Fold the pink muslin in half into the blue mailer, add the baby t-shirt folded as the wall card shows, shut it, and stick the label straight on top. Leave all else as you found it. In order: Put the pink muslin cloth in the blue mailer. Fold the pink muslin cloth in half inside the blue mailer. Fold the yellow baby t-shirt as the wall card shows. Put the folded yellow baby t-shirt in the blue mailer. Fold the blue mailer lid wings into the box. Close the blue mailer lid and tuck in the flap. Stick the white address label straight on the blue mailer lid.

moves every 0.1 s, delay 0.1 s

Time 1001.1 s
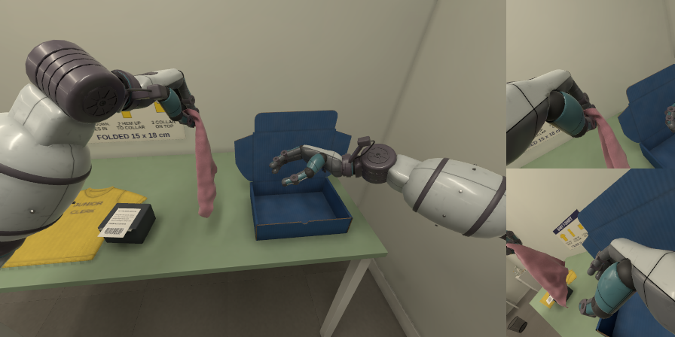C534 R522593381411534469466499594056t522520653i530596655m506596654e650575285 L463549379526585546494549413000t519452653i531441654m506441653e377596284 E495535

hold
R500501500 L500499500500500501500
hold
hold
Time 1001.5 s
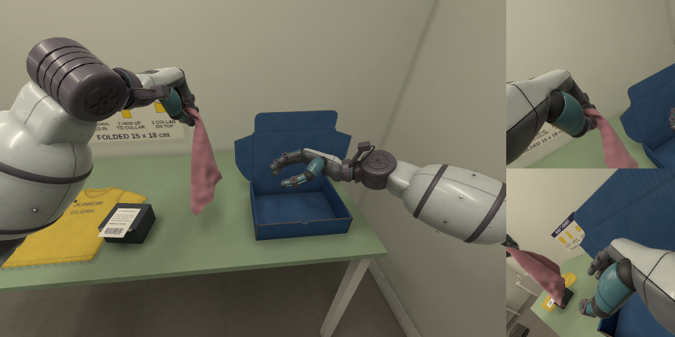C534 R522594381410531470469500595056t522520653i530596655m506596654e651577283 L463548379524585547494550414000t519452653i531441654m506441653e377595285 E495535

hold
hold
hold
hold
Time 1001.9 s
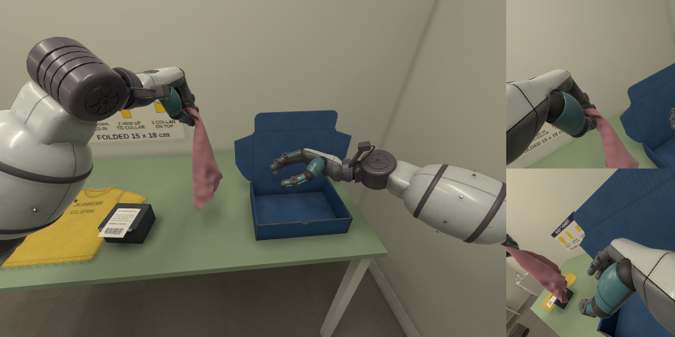C534 R522594381410531470469500595056t522520653i530596655m506596654e651577283 L463548379524585547494550413000t519452653i531441654m506441653e377595285 E495535

hold
hold
hold
hold
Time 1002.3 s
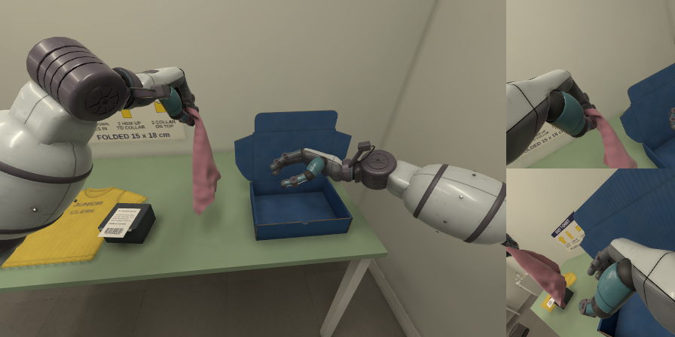C534 R522594381410531470469500595056t522520653i530596655m506596654e651577283 L463548379524585547494550413000t519452653i531441654m506441653e377595285 E495535

hold
hold
hold
hold
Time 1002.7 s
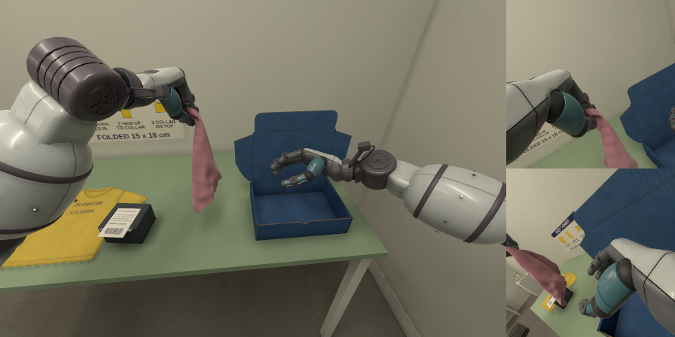C534 R522594381410531470469500595056t522520653i530596655m506596654e651577283 L463548379524585547494550413000t519452653i531441654m506441653e377595285 E495535

hold
hold
hold
hold
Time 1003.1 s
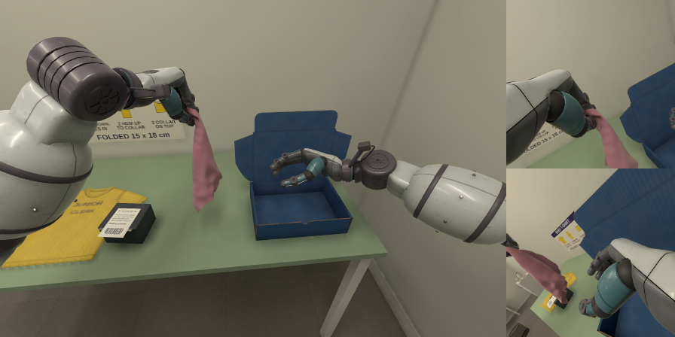C534 R522594381410531470469500595056t522520653i530596655m506596654e651577283 L463548379524585547494550413000t519452653i531441654m506441653e377595285 E495535

hold
hold
hold
hold
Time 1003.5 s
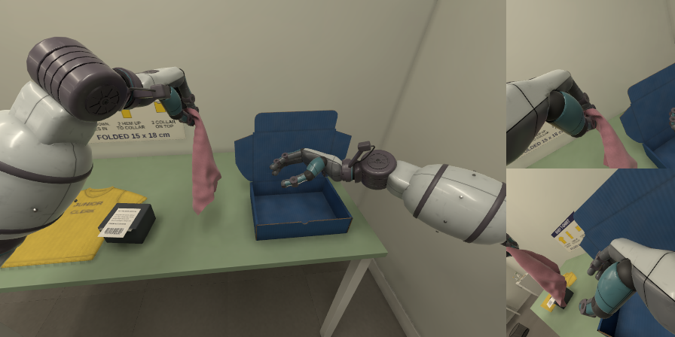C534 R522594381410531470469500595056t522520653i530596655m506596654e651577283 L463548379524585547494550413000t519452653i531441654m506441653e377595285 E495535

hold
hold
hold
hold
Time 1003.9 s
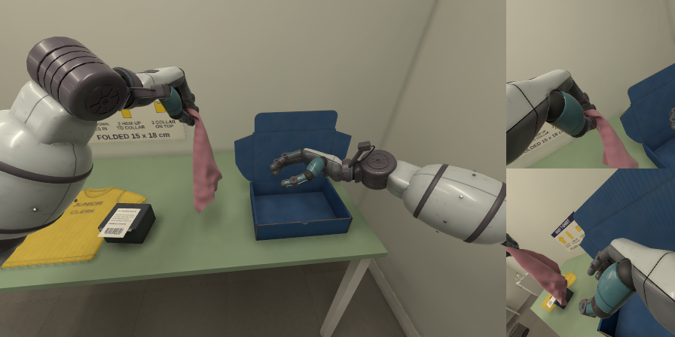C534 R522594381410531470469500595056t522520653i530596655m506596654e650577283 L463548379524585547494550413000t519452653i531440654m506441653e377595285 E495535

hold
hold
hold
hold
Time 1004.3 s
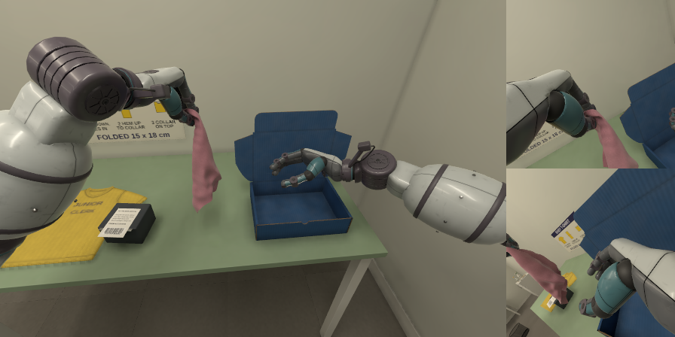C534 R522594381410531470469500595056t522520653i530596655m506596654e651577283 L463548379524585547494550413000t519452653i531440654m506441653e377595285 E495535

hold
hold
hold
hold
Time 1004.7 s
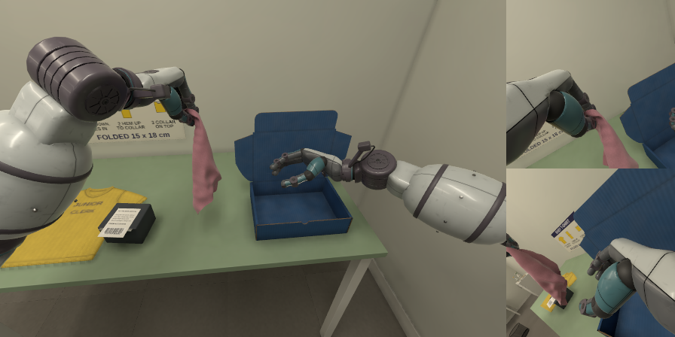C534 R522594381410531470469500595056t522520653i530596655m506596654e651577283 L463548379524585547494550413000t519452653i531440654m506441653e377595285 E495535

hold
hold
hold
hold
hold
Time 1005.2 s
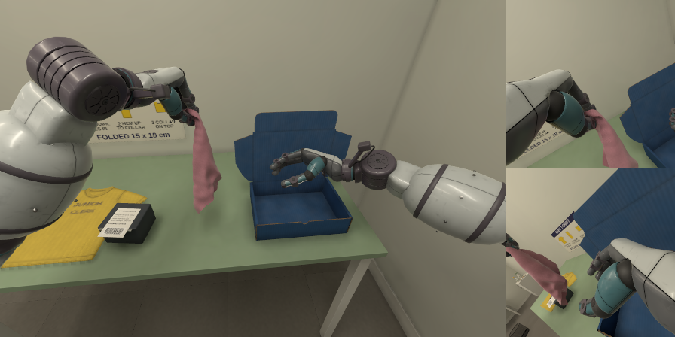C534 R522594381410531470469500595056t522520653i530596655m506596654e651577283 L463548379524585547494550413000t519452653i531440654m506441653e377595285 E495535

hold
hold
hold
hold
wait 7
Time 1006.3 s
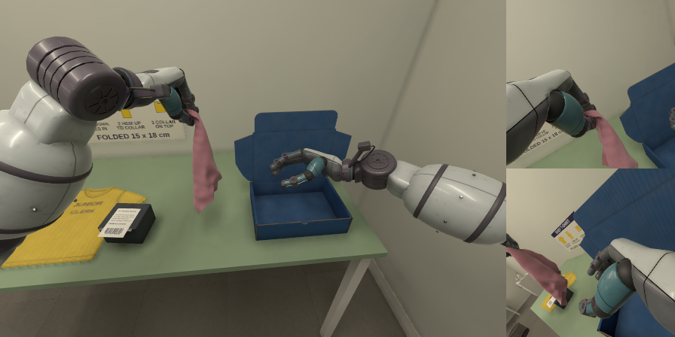C534 R522594381410531470469500595056t522520653i530596655m506596654e651577283 L463548379524585547494550413000t519451653i531441654m506441653e377594285 E495535

hold
hold
hold
hold
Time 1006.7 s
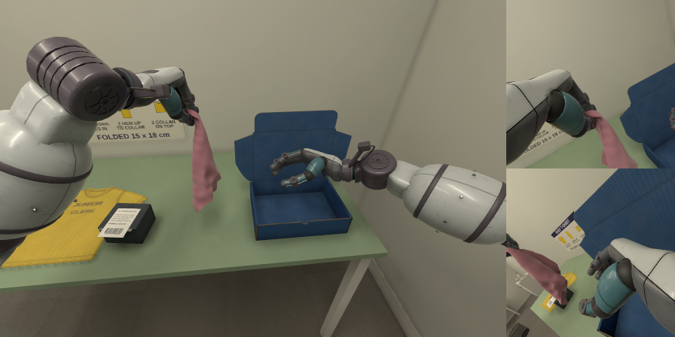C534 R522594381410531470469500595056t522520653i530596655m506596654e651577283 L463548379524585547494550413000t519451652i531441654m506441653e377595285 E495535

hold
hold
hold
hold
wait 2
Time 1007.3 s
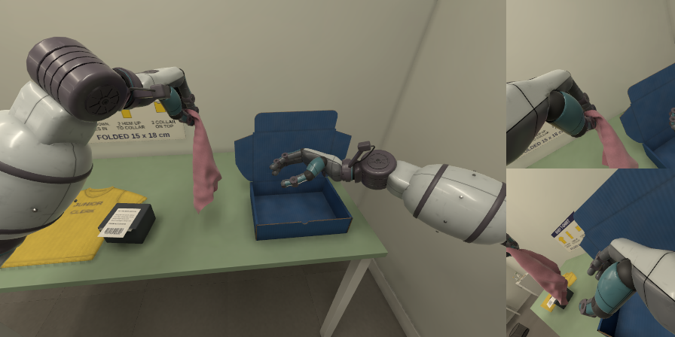C534 R522594381410531470469500595056t522520653i530596655m506596654e651577283 L463548379524585547494550413000t519451652i531441654m506441653e377595285 E495535

hold
hold
hold
hold
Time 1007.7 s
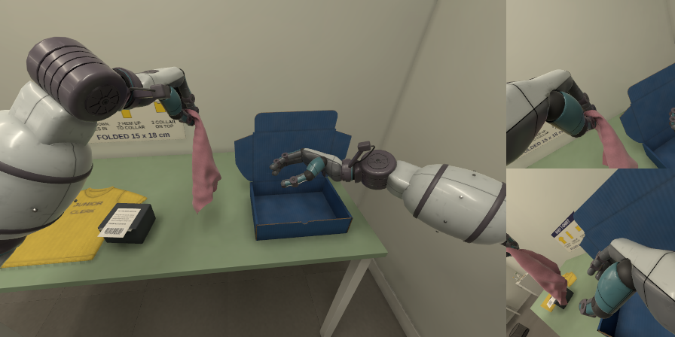C534 R522594381410531470469500595056t522520653i530596655m506596654e651577283 L463548379524585547494550413000t519451652i531441654m506441653e377595285 E495535

hold
hold
hold
hold
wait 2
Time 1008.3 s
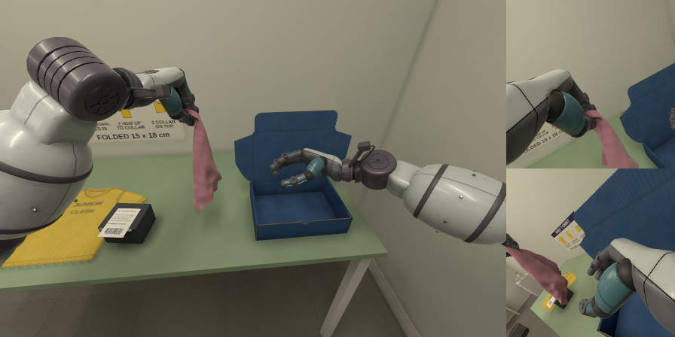C534 R522594381410531470469500595056t522520653i530596655m506596654e651577283 L463548379524585547494550413000t518451652i531441654m506441653e377595285 E495535

hold
hold
hold
hold
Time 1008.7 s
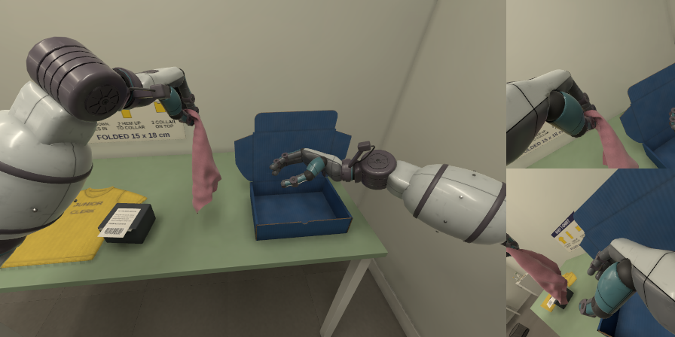C534 R522594381410531470469500595056t522520653i530596655m506596654e651577283 L463548379524585547494550413000t518451652i531441654m506441653e377595285 E495535

hold
L500500500500502500500
L500500500500505500500
L499500501500508500500
L499501501500510500500
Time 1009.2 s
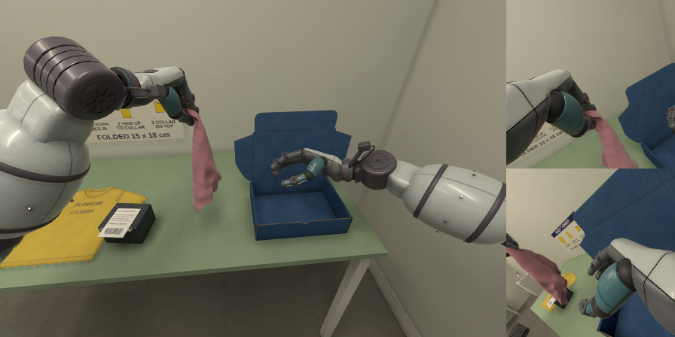C534 R522594381410531470469500595056t522520653i530596655m506596654e650577283 L463548379526585546488550414000t518451652i531441654m506440653e376594284 E495535

L498501501500513500500
L498500501500514500500
L499500501499514500500
L500500501499514500500
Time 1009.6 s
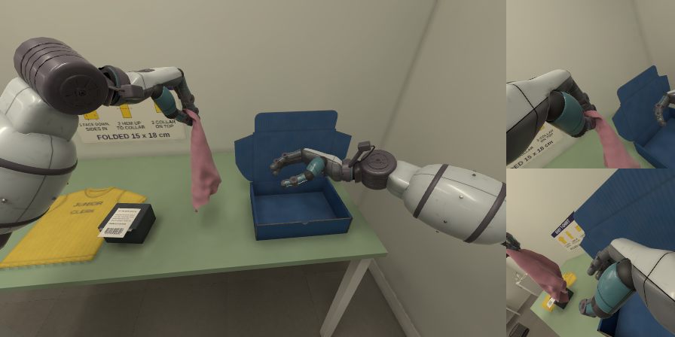C534 R522594381410531470469500595056t522520653i530596655m506596654e651577283 L463548379534585540472549418000t518451652i531441654m506440653e373593281 E495535

L499500501500515500500
L498500501500515500500
L498500501500514500500
L499500502500514500500
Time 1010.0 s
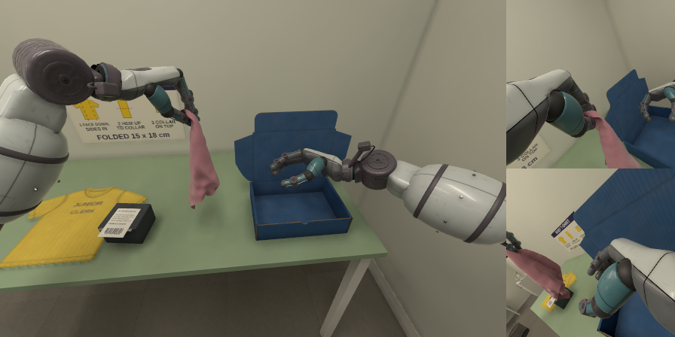C534 R522594381410531470469500595056t522520653i530596655m506596654e651577283 L463548379540586533457549424000t517451652i531442654m506439654e371592281 E495535

L500500502499514501500
L500500501499515501500
L500500501500515500500
L500501502500514500500
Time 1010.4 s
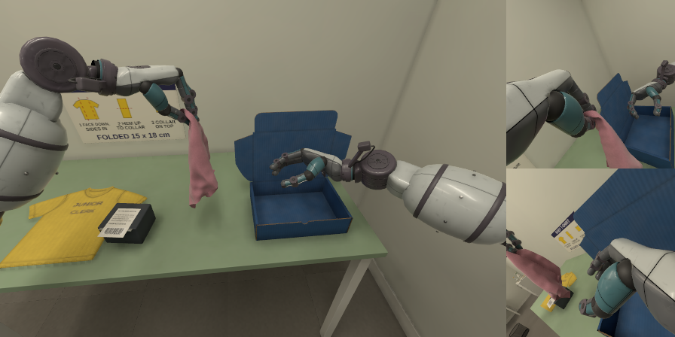C534 R522594381410531470469500595056t522520653i530596655m506596654e650577283 L463548379545586523440548436000t517451652i531442653m506439654e373591283 E495535

L499500502499514501500
L499499501499514501500
L500500501500514501500
L500500501501514501500
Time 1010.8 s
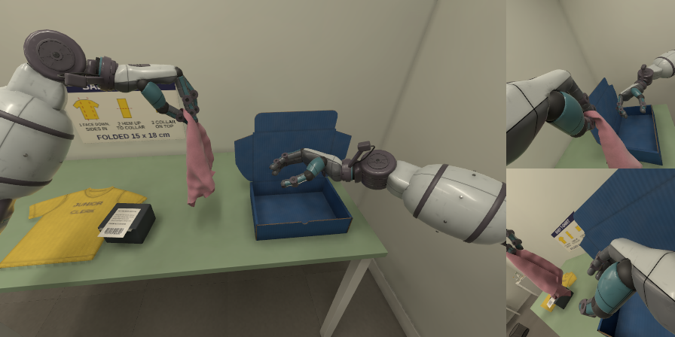C534 R522594381410531470469500595056t522520653i530596655m506596654e651577283 L462548379548587514429547447000t517451652i531442653m506438654e375589287 E495535

L500500502501515501500
L500499502500514501500
L501500502500514501500
L500500501501514501500
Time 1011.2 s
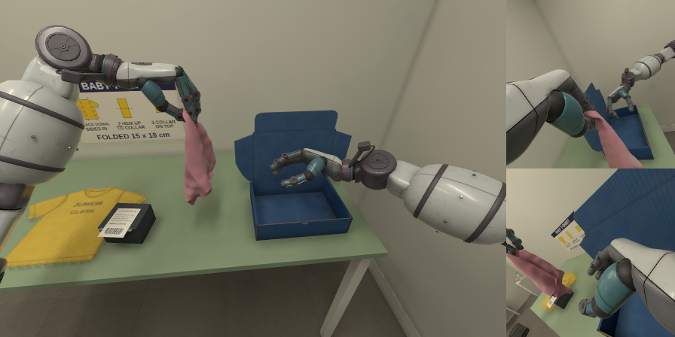C534 R522594381410531470469500595056t522520653i530596655m506596654e651577283 L462548379549587504419547466000t517451652i531442653m506438654e381587293 E495535

L500500501501514502500
L500500501500514502500
L501499501500515501500
L501500501501515501500
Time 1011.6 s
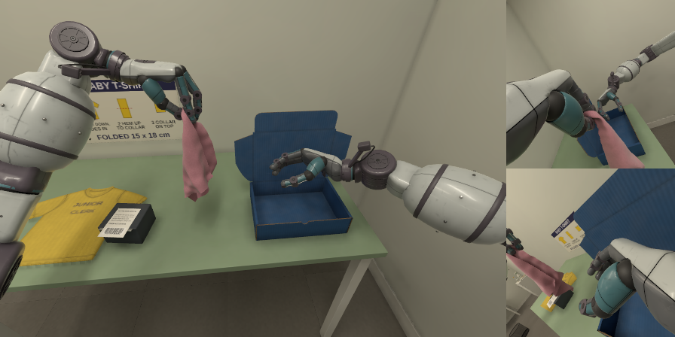C534 R522594381410531470469500595056t522520653i530596655m506596654e651577283 L462548379547588495413546484000t516451652i531443653m506438655e387583300 E495535

L501500502501514502500
L501500501501514502500
L500499501500514502500
L501499501500514501500
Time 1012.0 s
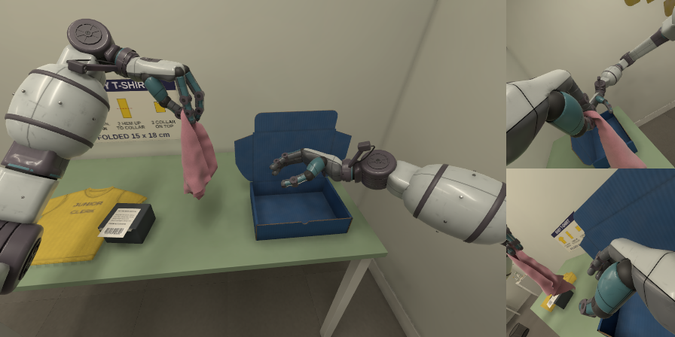C534 R522594381410531470469500595056t522520653i530596655m506596654e651577283 L463548379544589488411545501000t516451652i531443653m506437655e392579304 E495535

L501500501501513501500e507481511
L501501501501512501500e500478508
L499499501501509501500
L500499500500506501500e500486504
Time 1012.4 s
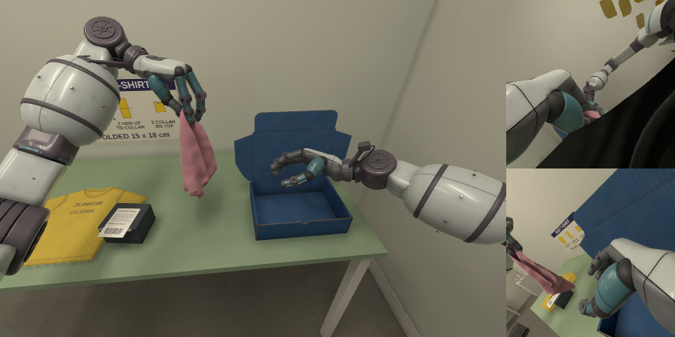C534 R522594381410531470469500595056t522520653i530596655m506596654e651577283 L463548380540590481412543519000t516451652i531443653m506437655e395571309 E495535

L500500500500503501500
hold
hold
hold
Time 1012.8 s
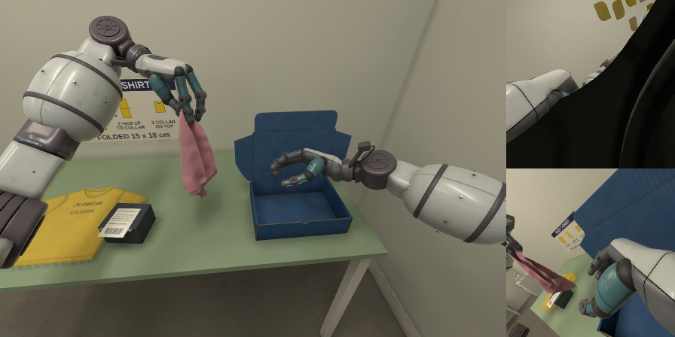C534 R522594381410531470469500595056t522520653i530596655m506596654e651577283 L462548380539590480412543521000t516451652i531443653m506437655e395569310 E495535

hold
hold
hold
hold
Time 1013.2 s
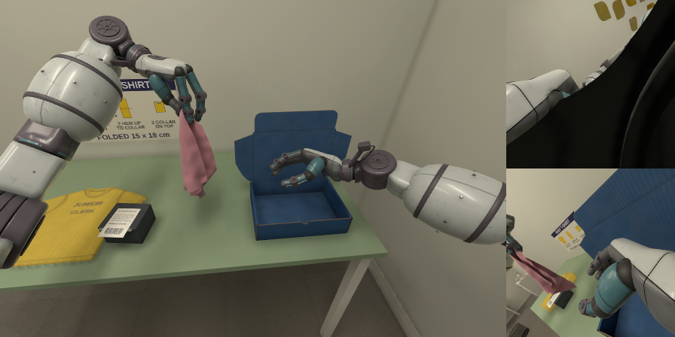C534 R522594381410531470469500595056t522520653i530596655m506596654e651577283 L462548380539590480412543521000t516451652i531443653m506437655e395569310 E495535

hold
hold
hold
hold
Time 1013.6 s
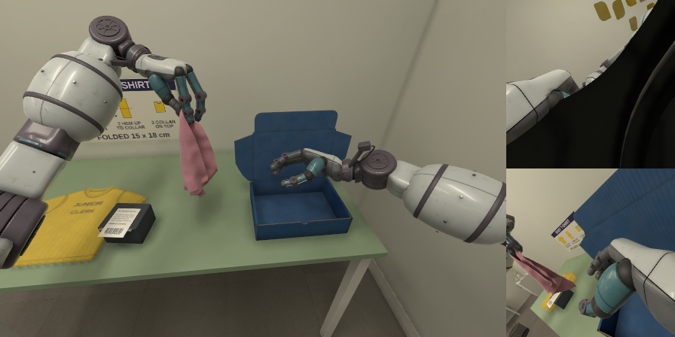C534 R522594381410531470469500595056t522520653i530596655m506596654e651577283 L462548380539590480412543521000t515450652i531443653m506437655e395569310 E495535

hold
hold
hold
hold
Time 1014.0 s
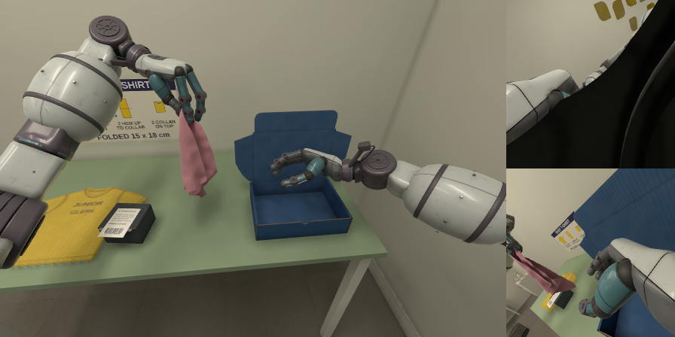C534 R522594381410531470469500595056t522520653i530596655m506596654e651577283 L462548380539590480412543521000t515450652i531443653m506437655e395569310 E495535

hold
hold
hold
hold
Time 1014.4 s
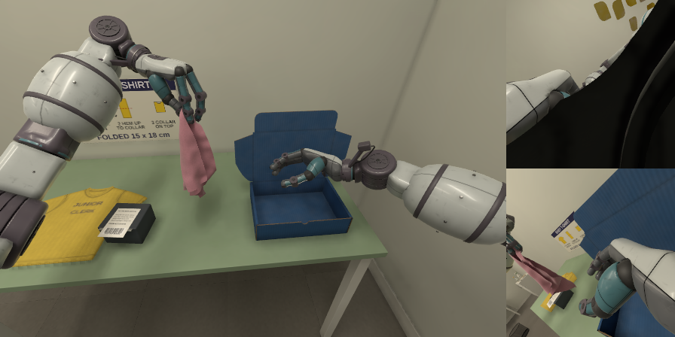C534 R522594381410531470469500595056t522520653i530596655m506596654e651577283 L462548380539590480412543521000t515450652i531443653m506437655e395569310 E495535

hold
hold
hold
hold
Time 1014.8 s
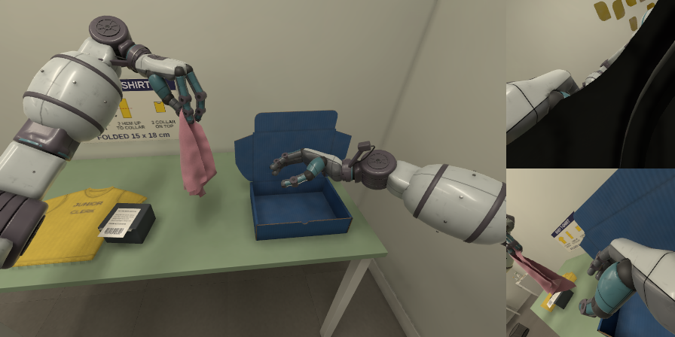C534 R522594381410531470469500595056t522520653i530596655m506596654e651577283 L462548380539590480412543521000t515450652i531443653m506437655e395569310 E495535

hold
hold
hold
hold
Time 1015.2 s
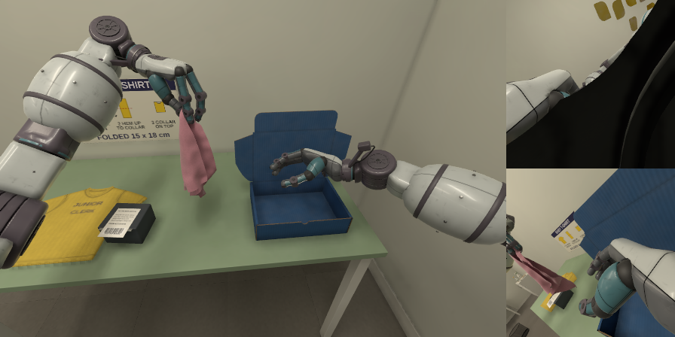C534 R522594381410531470469500595056t522520653i530596655m506596654e651577283 L462548380539590480412543521000t515450652i531443653m506436655e395569310 E495535

hold
hold
hold
hold
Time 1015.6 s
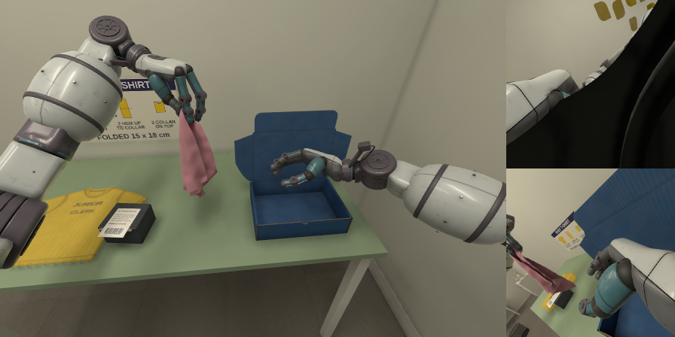C534 R522594381410531470469500595056t522520653i530596655m506596654e651577283 L462548380539590480412543521000t515450652i531443653m506437655e395569310 E495535

hold
hold
hold
hold
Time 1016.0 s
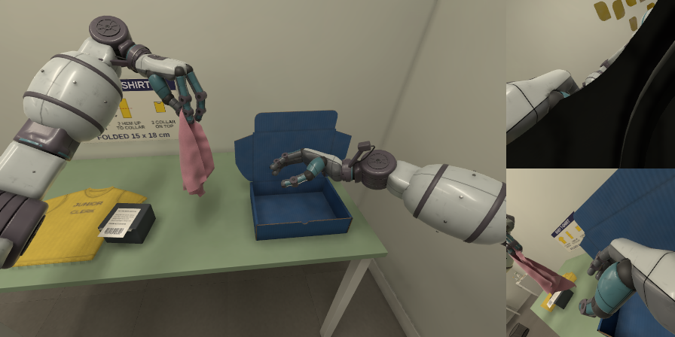C534 R522594381410531470469500595056t522520653i530596655m506596654e651577283 L462548380539590480412543521000t516450652i531443653m506436656e395569310 E495535

hold
hold
Lt509474489
hold
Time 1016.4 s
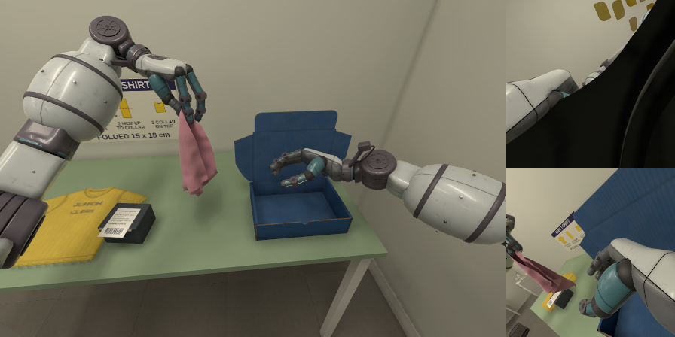C534 R522594381410531470469500595056t522520653i530596655m506596654e650577283 L462548380539590480412543521000t515450652i531443653m506436656e395569310 E495535

hold
hold
hold
hold
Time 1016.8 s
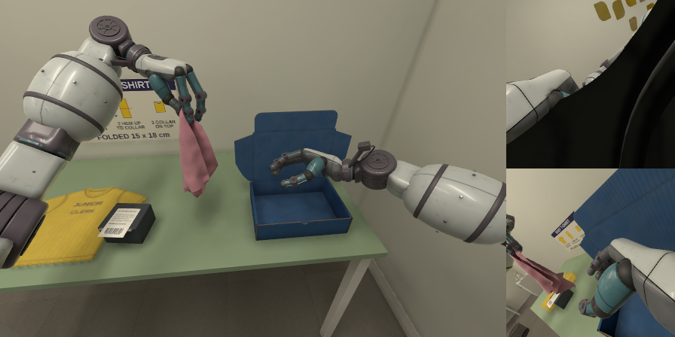C534 R522594381410531470469500595056t522520653i530596655m506596654e650577283 L462548380539590480412543521000t515449651i531443653m506435656e395569310 E495535

hold
hold
hold
hold
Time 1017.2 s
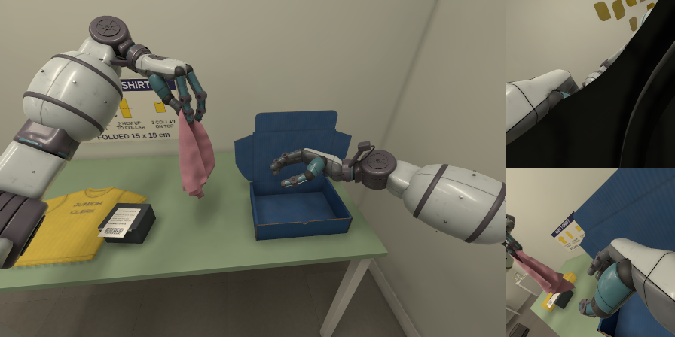C534 R522594381410531470469500595056t522520653i530596655m506596654e651577283 L462548380539590480412543521000t515449651i531443653m506435656e395569310 E495535

hold
hold
hold
hold
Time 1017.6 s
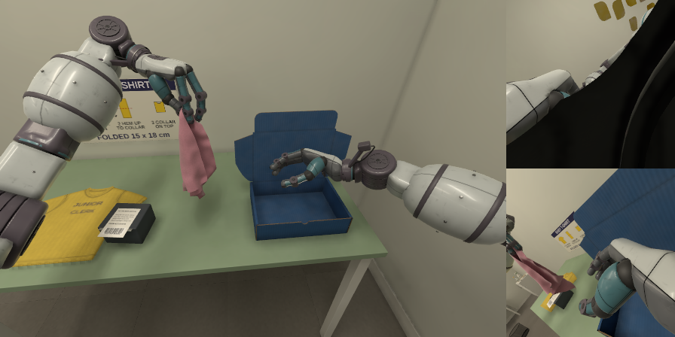C534 R522594381410531470469500595056t522520653i530596655m506596654e651577283 L462548380539590480412543521000t515450651i531444653m506435656e395569310 E495535

hold
hold
hold
hold
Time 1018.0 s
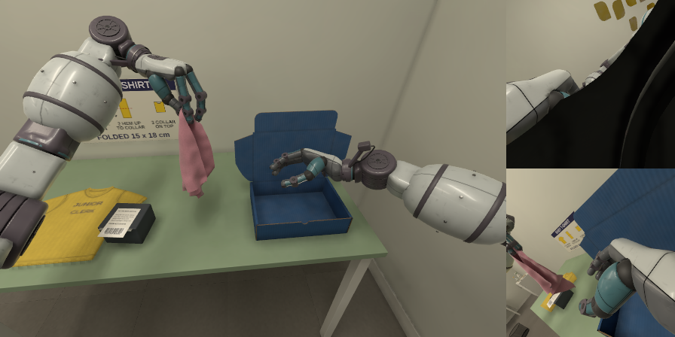C534 R522594381410531470469500595056t522520653i530596655m506596654e651577283 L462548380539590480412543521000t514450651i531444653m506435656e395569310 E495535

hold
Ri500499500
R496498500500500501500t500504500i500495500m500496500
R492496499t500507500i500492500m500493500
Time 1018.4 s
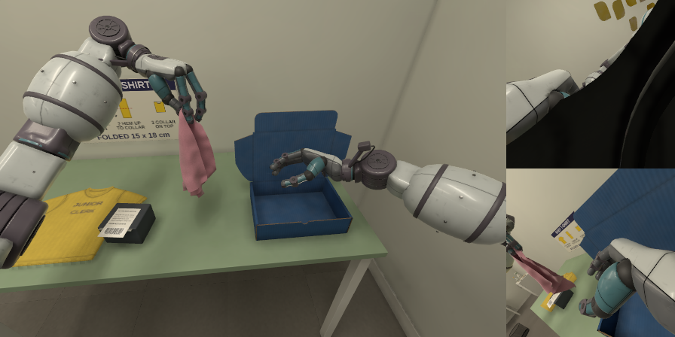C534 R521594381410531470469500595054t522521653i530595655m506596654e650577283 L462548380539590480412543521000t514450651i531444653m506435656e395569310 E495535

R486494499499500502500t500510500m500490500
R483492499499500502500t500509500i500494500m500495500
R479492499499499503500t500503500i500495500m500495500e493500511 L500500500
R478491499499499503500t500503500m500496500
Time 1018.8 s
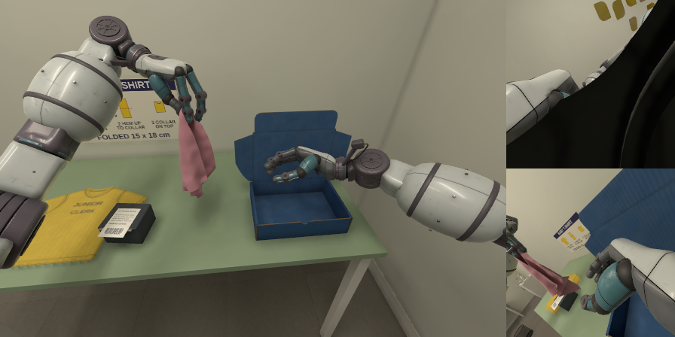C534 R514590380409528469468500595036t522530653i530586655m506587654e648577287 L463548380539590480412543521000t514450651i531444653m506435656e395569310 E495535

R477492498499499503500i500496499m500498500
R477492498499500503500t500511498i500492498m500496499
R476494498499500503500t500501500i500499500m500499500
R476495498499499504500i500502500
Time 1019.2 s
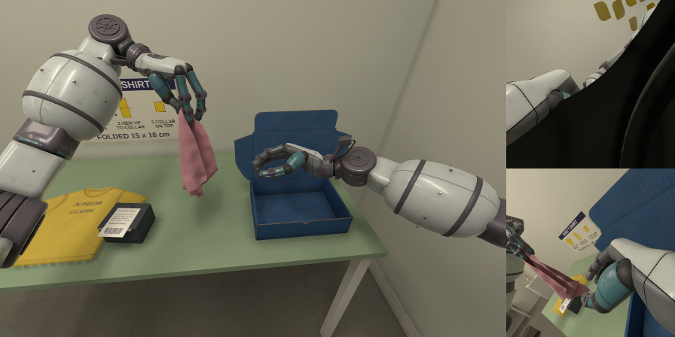C534 R505587379408523468467500595024t522537652i530580654m506583654e644578291 L463548379539590480412543521000t514450651i531445652m506435656e395568310 E495535

R476497498499499504500i500504501m500501501
R477498498499500503500
R477497498499500503500
R477498498499499503500e488505510
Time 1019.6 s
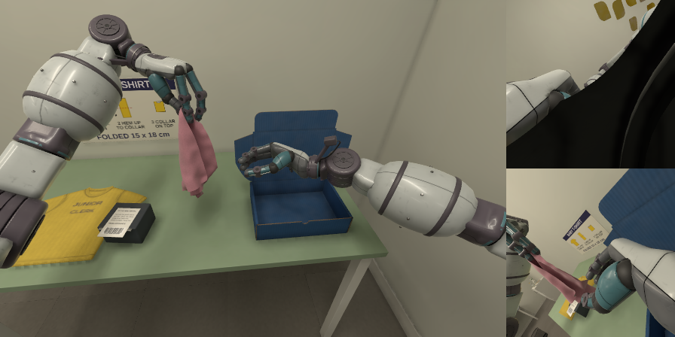C534 R496585378407519467466500594031t522532653i530584655m506584655e640581294 L463548379539590480412543521000t514450651i531445652m506435656e395568309 E495535

R477499498499499503500e487506510
R477499498499500503500e487506509
R477502496e488504509
R478502494500500501500e490500510
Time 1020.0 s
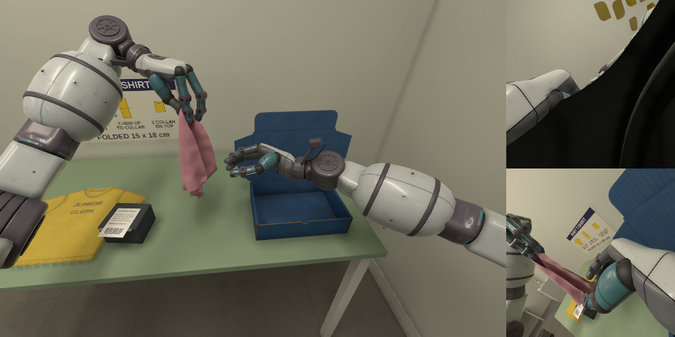C534 R485585377407514466465500594031t522532653i530584655m506584655e633584299 L463548380539590480412543521000t514450651i531445652m506435656e395569310 E495535

R479502493e493497509
R481503493e493497508
R486502494e495497506
R490502495e497498504
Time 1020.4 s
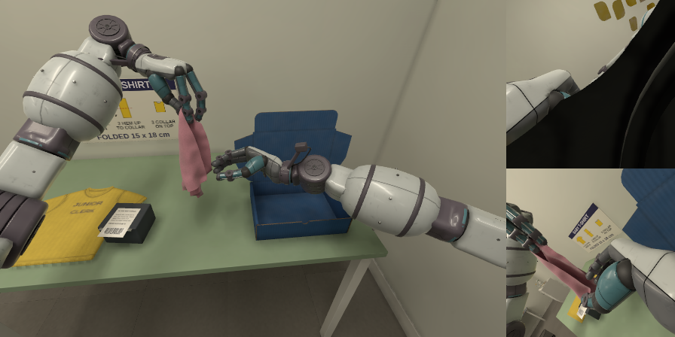C534 R478586375407514466465500594031t522532653i530584655m506584655e631583302 L463548380539590480412543521000t514449651i531445652m506435656e395569310 E495535

R495502497e498499502
Re499499501
Li498514493
hold
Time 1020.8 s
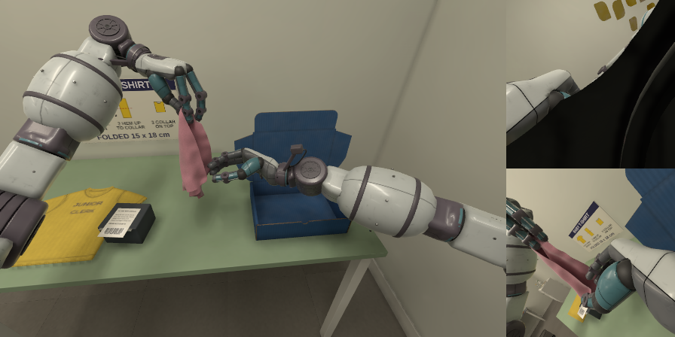C534 R476587374407514466465500594031t522532653i530584655m506584655e630583303 L463548380539590480412543521000t513449651i530445652m506435656e395569310 E495535

hold
hold
hold
hold
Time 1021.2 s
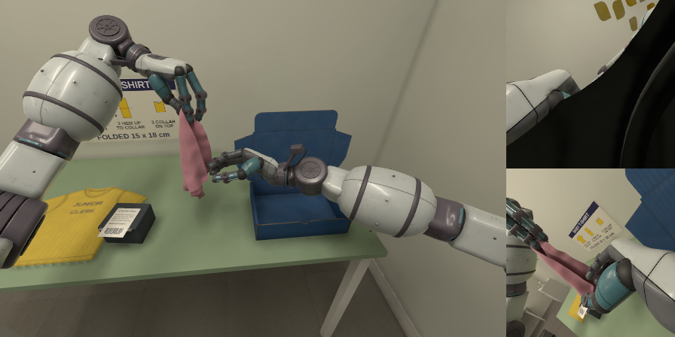C534 R476587374407514466465500594031t522532653i530584655m506584655e630583303 L463548380539590480412543521000t513449651i529444653m506435656e395569310 E495535

hold
hold
hold
hold
hold
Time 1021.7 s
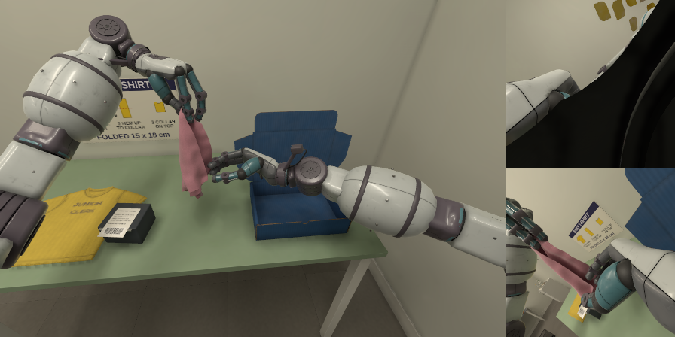C534 R476587374407514466465500594031t522532653i530584655m506584655e630583303 L463548380539590480412543521000t513449651i529444652m506435656e395569310 E495535

hold
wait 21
R498500500
R496501499
R494501498
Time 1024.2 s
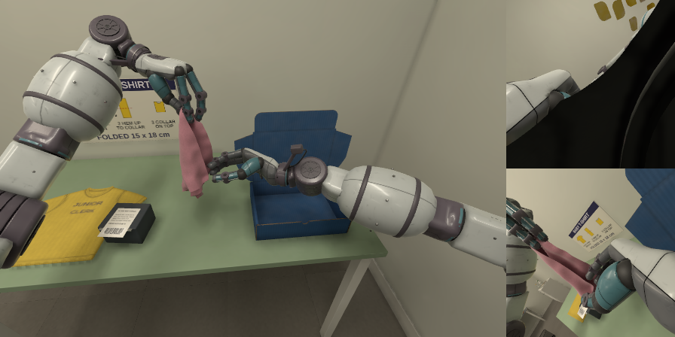C534 R475587374407514466465500594031t522532653i530584655m506584655e629583304 L463548380539590480412543521000t513449651i529444652m506435656e395569310 E495535

R493502497
R491502496
R490502496
R490502497
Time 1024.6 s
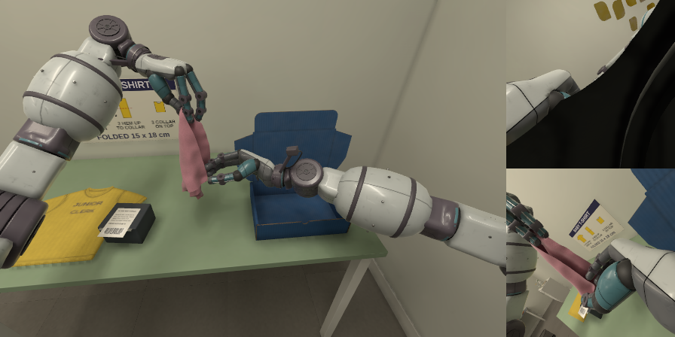C534 R473587372407514466465500594031t522532653i530584655m506584655e628582305 L463548380539590480412543521000t513449651i529444652m506435656e395569310 E495535

R490503497
R490502496
R490501496
R491502497
